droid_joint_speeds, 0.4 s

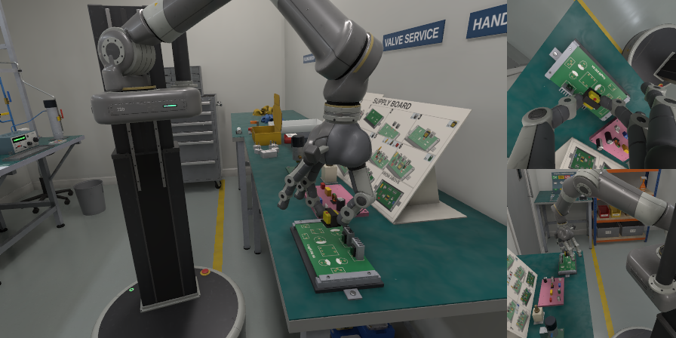R joints -59 60 -39 83 24 65 142, 570 352 902, -5 -2 -100, -88 -47 6, 26, tips 0 -26 175, 30 94 177, 0 24 177, -30 95 176. Torso joints 845. Base. Camera 1007 62 1159, -91 28 -31, 31 95 -4

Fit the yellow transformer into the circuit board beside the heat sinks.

[0.07, 0.12, -0.01, -0.06, 0.12, -0.03, 0.14, 0.92, 0.000, 0.000, 0.000, 0.000, 0.000, 0.000, 0.000, 0.000, 0.000, 0.000, 0.000, 0.000, 0.000, 0.000, 0.000, 0.000]
